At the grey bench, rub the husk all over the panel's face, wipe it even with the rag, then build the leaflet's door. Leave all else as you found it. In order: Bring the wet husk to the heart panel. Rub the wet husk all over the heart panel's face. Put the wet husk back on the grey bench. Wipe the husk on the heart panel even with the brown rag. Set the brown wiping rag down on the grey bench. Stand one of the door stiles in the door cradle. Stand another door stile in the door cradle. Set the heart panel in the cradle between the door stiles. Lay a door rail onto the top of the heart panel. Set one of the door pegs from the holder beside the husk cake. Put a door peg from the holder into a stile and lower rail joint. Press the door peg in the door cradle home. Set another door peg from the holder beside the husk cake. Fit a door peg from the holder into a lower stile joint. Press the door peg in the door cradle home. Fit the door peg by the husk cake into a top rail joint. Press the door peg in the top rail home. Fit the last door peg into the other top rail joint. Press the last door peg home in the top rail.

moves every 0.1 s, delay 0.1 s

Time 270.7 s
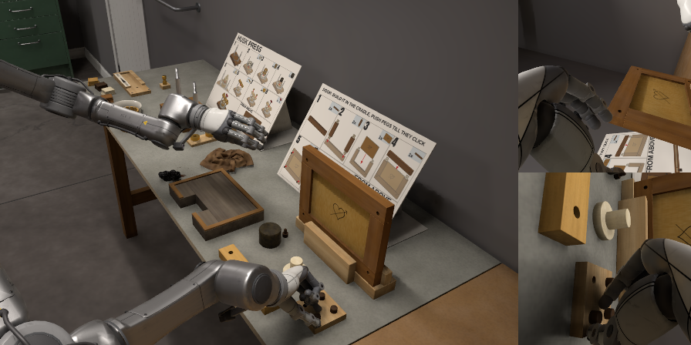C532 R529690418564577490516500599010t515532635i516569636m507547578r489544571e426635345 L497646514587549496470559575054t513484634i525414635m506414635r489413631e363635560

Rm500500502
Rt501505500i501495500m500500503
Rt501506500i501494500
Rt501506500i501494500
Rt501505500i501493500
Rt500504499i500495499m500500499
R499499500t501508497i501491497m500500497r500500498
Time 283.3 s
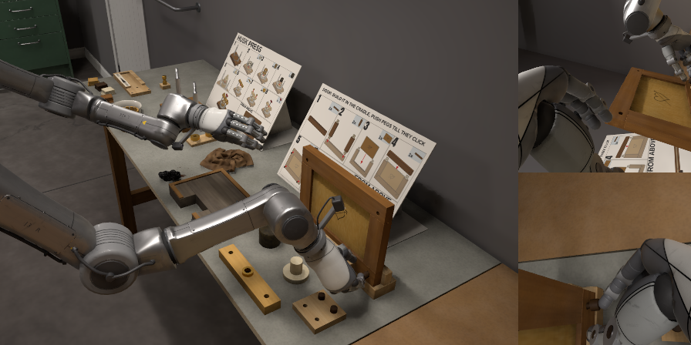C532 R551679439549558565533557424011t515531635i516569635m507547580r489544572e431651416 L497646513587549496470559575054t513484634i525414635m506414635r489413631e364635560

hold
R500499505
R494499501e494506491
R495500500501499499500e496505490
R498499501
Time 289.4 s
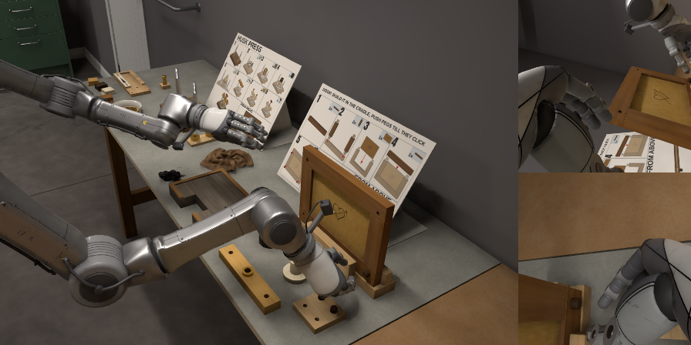C532 R546679437549557566534557425011t515531635i517570636m507547580r489544572e426656412 L497646514587549496470559575054t513484634i525414635m506414635r489413631e363635560

hold
R498498499
R498498499
hold
hold
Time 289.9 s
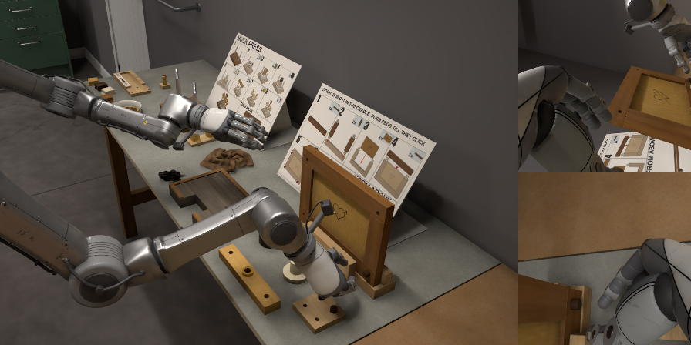C532 R546679436549557566534557425011t515531635i517570636m507547580r489544572e426656412 L497646514587549496470559575054t513484634i525414635m506414635r489413631e363635560

R497498500491491499500t500501500
R496496499483482498500
R496496498480479498500
R496496499479479498500
R495497500479480498500e508495481
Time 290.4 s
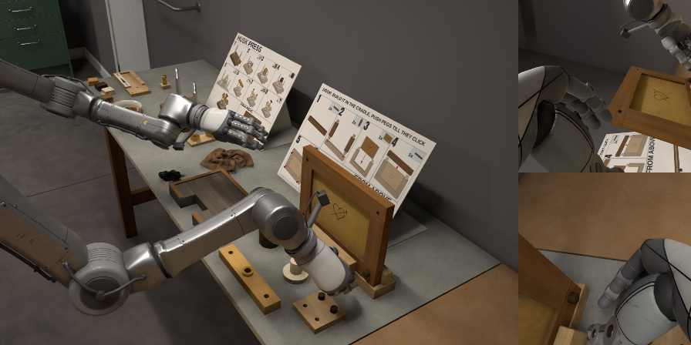C532 R545679436535571561554537425010t515532635i517570636m507547580r489544572e428655407 L497646514587549496470559575054t513484634i525414635m506414635r489413631e363635560

R494497500479480498500
R494497500479479498500
R495497501480479498500
R495497501480479498500
R494497501480479498500
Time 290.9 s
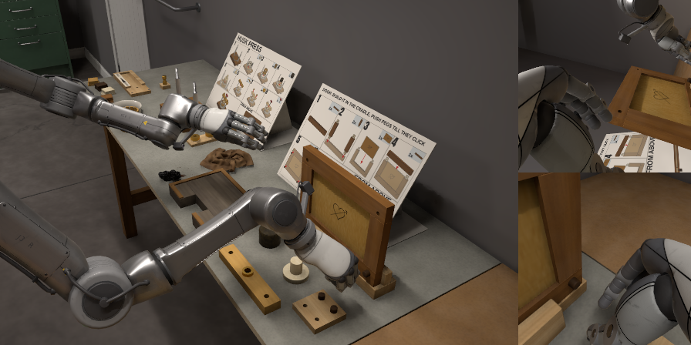C532 R542679435518592535584505445010t515532635i517570636m507547580r489544572e432653395 L497646514587549496470559575054t513484634i525414635m506414635r489413631e363635560

R494497501480479498500
R494497501480479498500
R494498501479479498500
R493498501479479498500e507491484
R493498501480479498500e507490484
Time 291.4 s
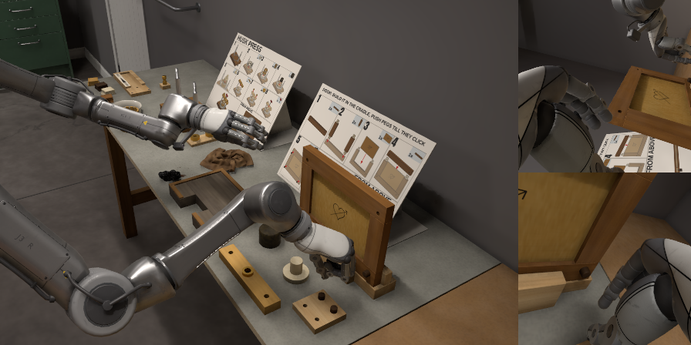C532 R539679434514599502598486484010t515532635i517570636m507547580r489544572e435649387 L497646514587549496470559575054t513484634i525414635m506414635r489413631e363635560

R493499501480479498500e507490485
R493499502480479498500
R492499501480480498500
R492499501480480498500
R492500501480479498500
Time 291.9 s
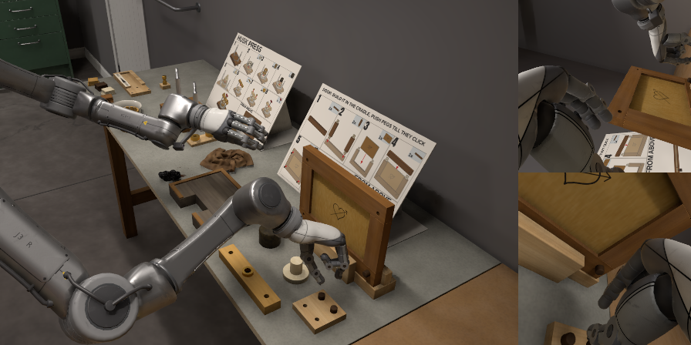C532 R536679433524593471595485528010t515532635i517570636m507547580r489544572e437645378 L497646514587549496470559575054t513484634i525414635m506414635r489413631e363635560

R492500501480479498500
R492500501480480498500
R492503500482482499500
R493507500485485499500
R496516500491491499500
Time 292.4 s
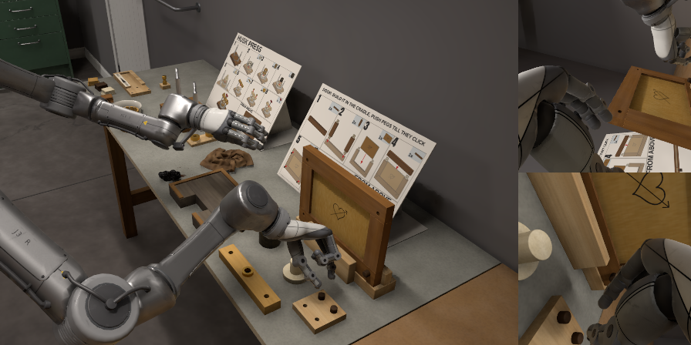C532 R533680433539579453580497560010t515532635i517570636m507547580r489544572e439641373 L497646514587549496470559575054t513484634i525414635m506414635r489413631e363635560

R498521500497496500500
R498515501
hold
hold
hold
R499502500
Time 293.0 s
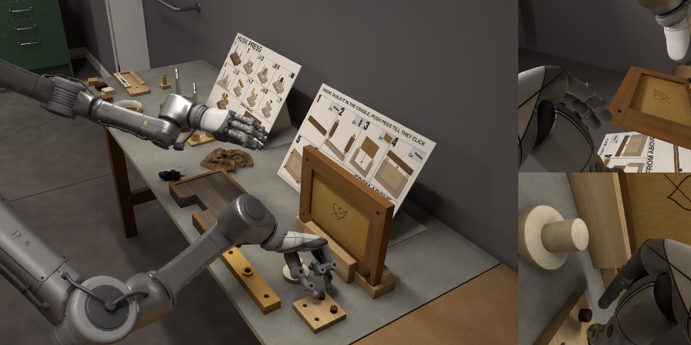C532 R533687433542577451576500565010t515532635i517570636m507547580r489544572e438642372 L497646514587549496470559575054t513484634i525414635m506414635r489413631e363635560

R499505500
R498506500
R498505500
R498503500
hold
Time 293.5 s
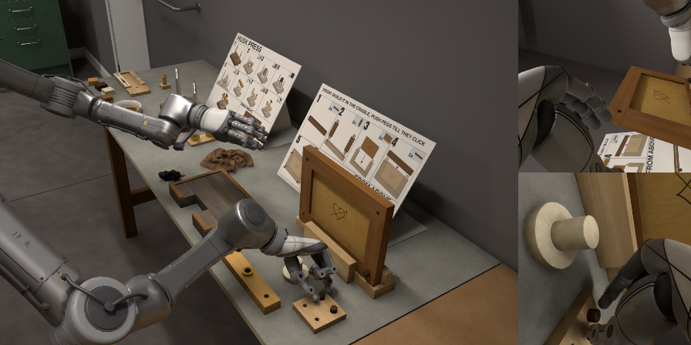C532 R533690432542577451576500565010t515532635i517570636m507547580r489544572e437643373 L497646514587549496470559575054t513484634i525414635m506414635r489413631e363635560

hold
hold
R499499501
R499500502
hold
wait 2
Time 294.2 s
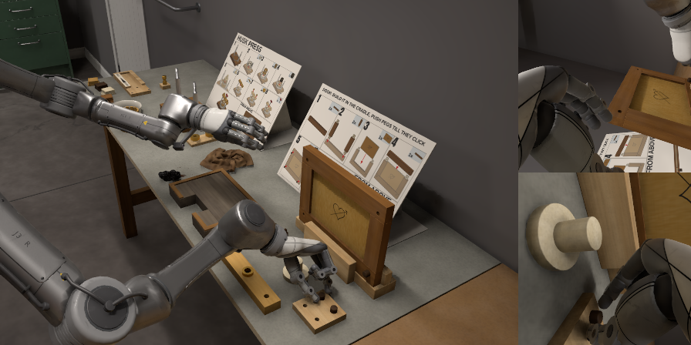C532 R533690433542577451576500565010t516532634i517570636m507547580r489544572e437643373 L497646514587549496470559575054t513484634i525414635m506414635r489413631e363635560

hold
hold
Rt500500499
hold
Rt500501499
hold
Rt500500501
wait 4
Rt501504500i500496500
Rt501506500i500494500
Ri500494500
Rt501506500i501494500
Rt500503499i500497499
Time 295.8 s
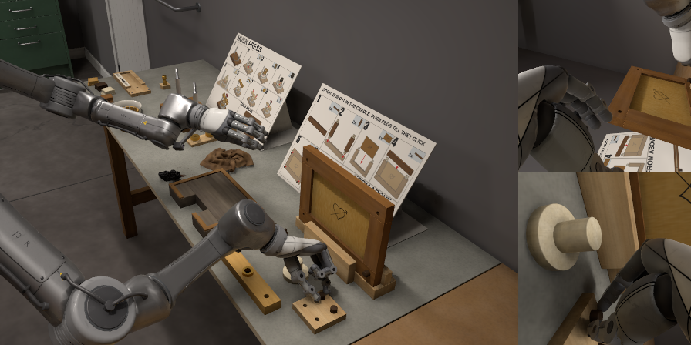C532 R533690433542577451576500565004t516536635i517565636m507547580r489544572e437643373 L497646514587549496470559575054t513484634i525414635m506414635r489413631e363635560

Rt501507497i501493497m500500499r500500499
Rt501512496i502489496m500500496r500500497
Rt501515495i502487495
Rt501513496i502488496m500500497r500500497
Rt501514496i502487496m500500497r500500497
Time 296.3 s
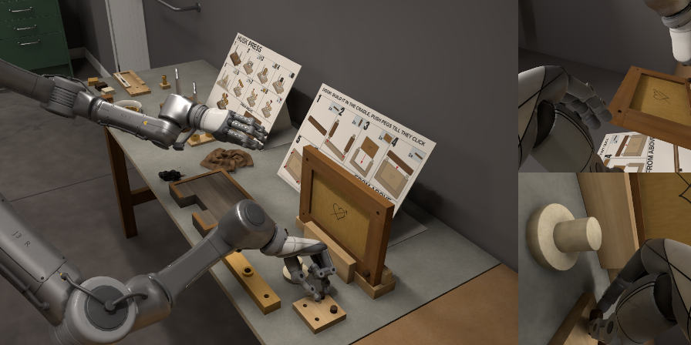C532 R533690433542577451576500565001t516537634i517563635m507547576r489544569e437643373 L497646514587549496470559575054t513484634i525414635m506414635r489413631e363635560

Rt501513496m500500497r500500497
Rt501513496m500500497r500500497
Rt501513496m500500497r500501497
R499496501t501513496m500500497r500501497e504496501
R499491501t501513496m500500497r500501497
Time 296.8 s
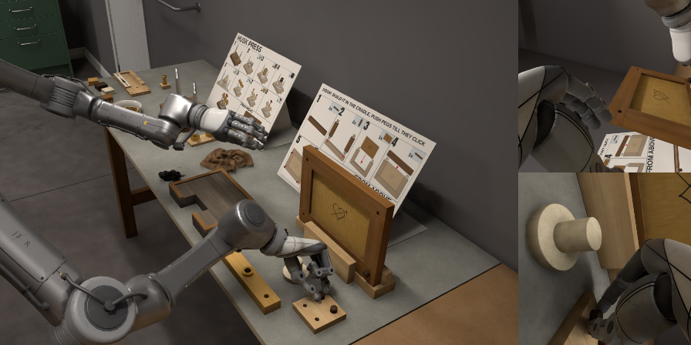C532 R533690433542577451576500565002t516537634i517563636m507548572r489545564e437642373 L497646514587549496470559575054t513484634i525414635m506414635r489413631e363635560

R499486500t501512496i502489496m500500497r500501497
R499482500t500508498i501493498m500501497
R498478503503503500500t501506498i501495498m500501500r500501500
R496475509508507499500i501494498m500500501r500500502
R494477515514511497500t501506498m500499502
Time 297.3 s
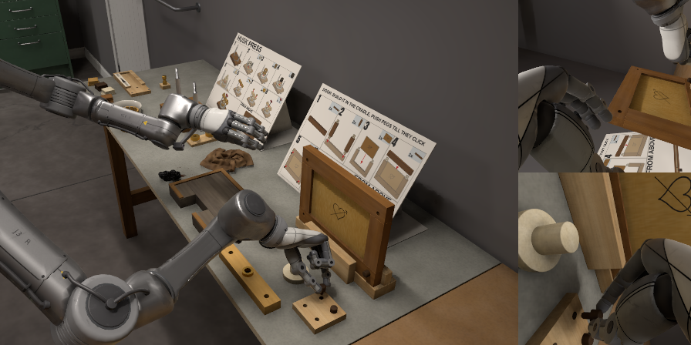C532 R533682434541578453578497563003t516537634i517564636m507549569r489546561e439641373 L497646514587549496470559575054t513484634i525414635m506414635r489413631e363635560

R492482519519515496500t501507498i501493498
R491487522522517495500t501508498i501492498
R491489523523518494500t501510497i501491497m499501499r500500499
R491491523523518495500t501511497i502489497
R491492522522518495500t501512497i502488496m500501498r500501498e487517528
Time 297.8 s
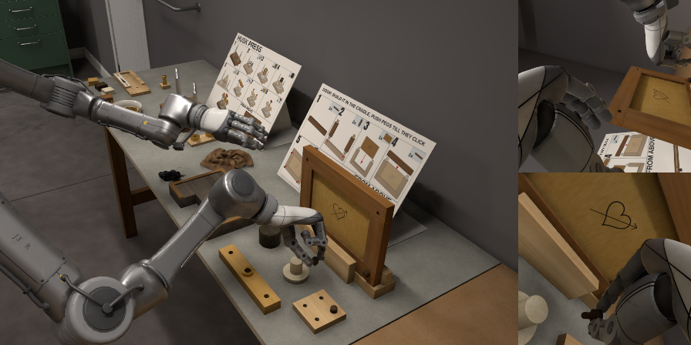C532 R529675444537589472590474536002t516537634i517564636m507548570r489546562e434648381 L497646514587549496470559575054t513484634i525414635m506414635r489413631e363635560

R490493522522518494500t501513496i502487495e486516529
R490495523523518494500t501513496e484516531
R490496523523518495500t501513496i502487496
R490498523522518495500t501513496
R490499523522518495500
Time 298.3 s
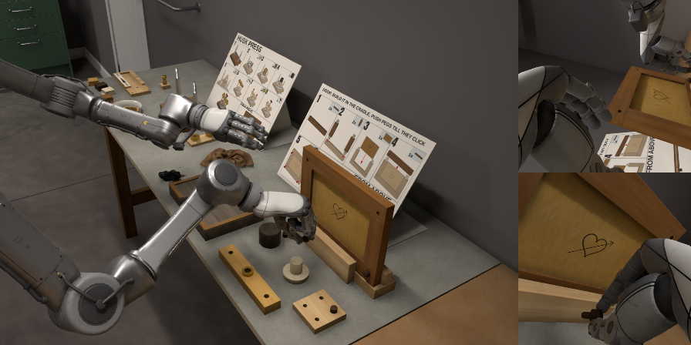C532 R524672459540592502591461485002t516538634i517563635m507549568r489547560e423659399 L497646514587549496470559575054t513484634i525414635m506414635r489413631e363635560

R490500523523518494500
R489502523523518494500e489505526
R489504523522517495500e500499515
R490504523523517495500e507495510
R490505523523518495500e510493511
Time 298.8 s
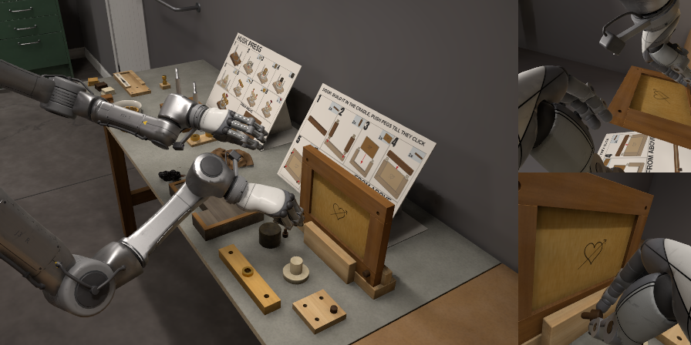C532 R519672472553581525575469442002t516538634i517563636m507549568r489547560e418661410 L497646514587549496470559575054t513484634i525414635m506414635r489413631e363635560

R490507523523518496500e511492513
R491509523523517496500e506494519
R495512519518514496500e500496522
R502514514510508498500
R507515509t501511497i502489496
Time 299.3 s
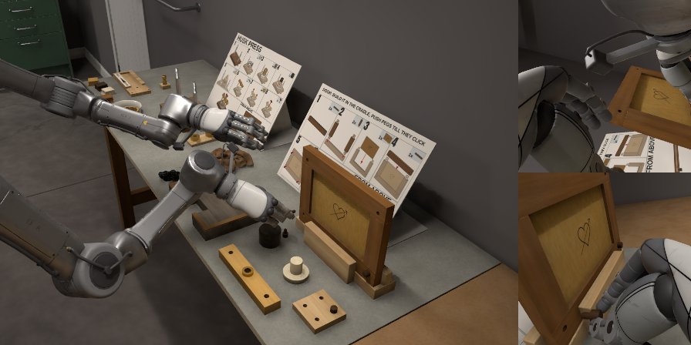C532 R517677484568565535552492415002t516538634i517563636m507549568r489547560e420659419 L497646514587549496470559575054t513484634i525414635m506414635r489413631e363635560

R510513507501500500500t501510497i501490497
R507508504t501511496i501489496
R503503502t501513496i502488496
Rt501511497i502489496
Rt501507498i501493498
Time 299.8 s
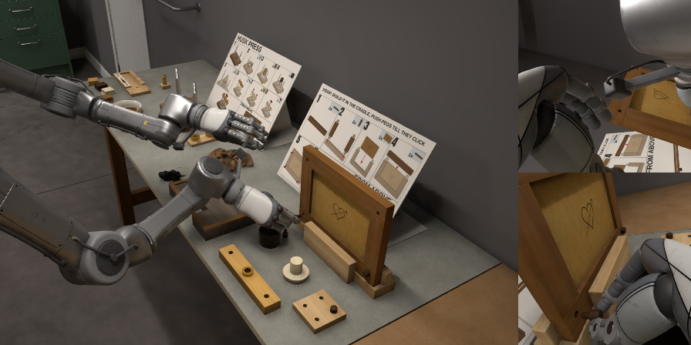C532 R521683487568564535551493414002t516537634i517563636m507549568r489547560e421657422 L497646514587549496470559575054t513484634i525414635m506414635r489413631e363635560

Rt501506498i501495498m500499501r500499501
R499499499m500499502r500499502
Ri501494498m500499502
R499499498t501506499m500500502
hold
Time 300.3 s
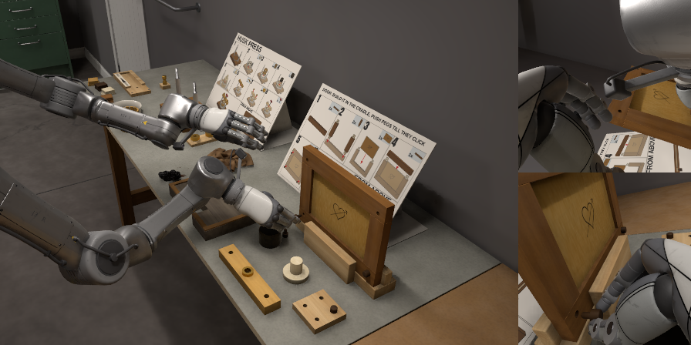C532 R521683487568564535551493414002t516537634i517564635m507548570r489546562e421657422 L497646514587549496470559575054t513484634i525414635m506414635r489413631e363635560

hold
hold
R500499501500501499500 L492492511
R501499502501501499500 L485485522
R501499503501501499500 L482483528
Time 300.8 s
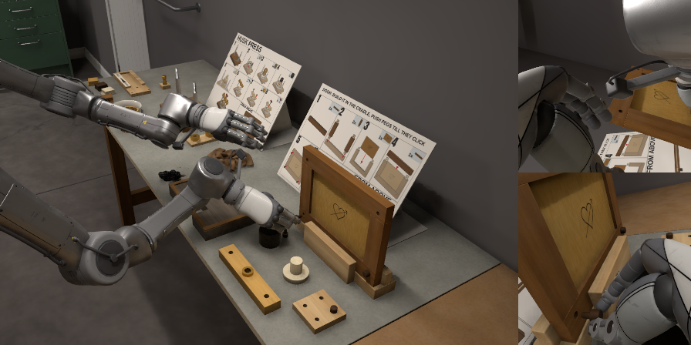C532 R521683487569564535550493414002t516537634i517564635m507548571r489546562e421657423 L495644517587549496470559575054t513484634i525414635m506414635r489413631e360632565

R500499502501502499500 L484484525
L490490515
L496496504
hold
hold
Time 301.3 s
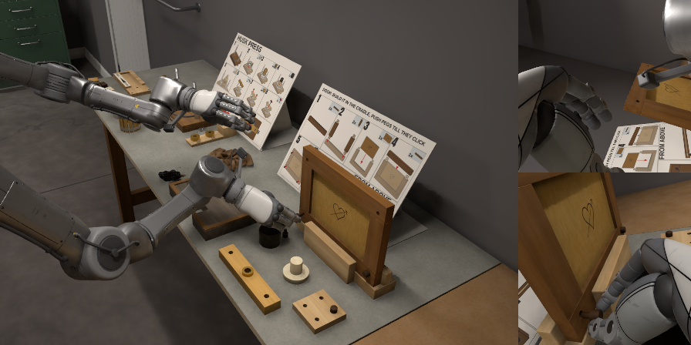C532 R521683488570563534549493413002t516537634i517564635m507548571r489546562e421656424 L490639526587549496470559575054t513484634i525414635m506414635r489413631e356628571

R501499500499500501500
R502499501499501501500
R502499501499501501500
R502499501
hold
